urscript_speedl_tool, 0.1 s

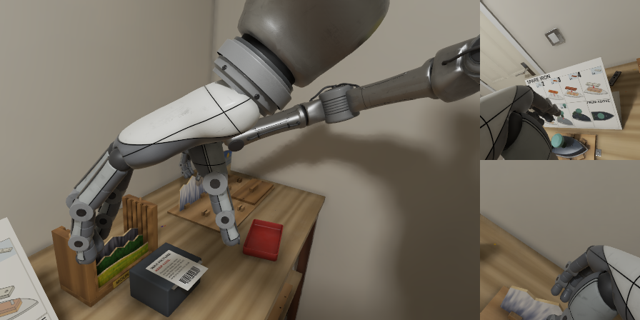R -129 415 923, -2 100 -5, -90 0 44, 25, tips 15 30 134, 25 72 135, 7 71 135, -11 72 131. L -55 164 233, 0 100 0, 98 0 18, 104, tips 9 10 133, 25 -112 135, 6 -113 135, -11 -113 131. Base. Camera 534, 3 35 94, 100 -9 0

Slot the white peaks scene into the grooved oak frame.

speedl(in_tool([-0.001, -0.002, 0.018, 0.00, 0.00, 0.00]), a=5) # right
rq_move(192) # right
set_thumb([0.000, 0.000, 0.000]) # right
set_index([0.000, 0.000, 0.000]) # right
set_middle([0.000, 0.000, 0.000]) # right
set_ring([0.000, 0.000, 0.000]) # right
speedl(in_tool([0.000, 0.000, 0.000, 0.00, 0.00, 0.00]), a=5) # left
rq_move(0) # left
set_thumb([0.000, 0.000, 0.000]) # left
set_index([0.000, 0.000, 0.000]) # left
set_middle([0.000, 0.000, 0.000]) # left
set_ring([0.000, 0.000, 0.000]) # left
set_base([0.000, 0.000, 0.00])
